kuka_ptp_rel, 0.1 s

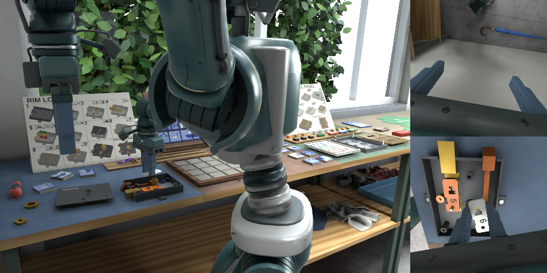R joints 69 62 -89 124 -109 81 3, 352 -240 62, 0 -1 -100, 87 -50 1, 25. L joints 18 128 4 137 133 -79 78, 252 299 319, -1 -1 -100, -64 76 0, 110. Torso joints 406. Base. Camera -84 737 452, 24 -94 -25, -97 -25 2

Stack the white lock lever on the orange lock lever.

R: PTP_REL {A1 -0.65, A2 -2.31, A3 0.10, A4 0.58, A5 -0.99, A6 1.00, A7 6.59}
R: GRIP(0.3)
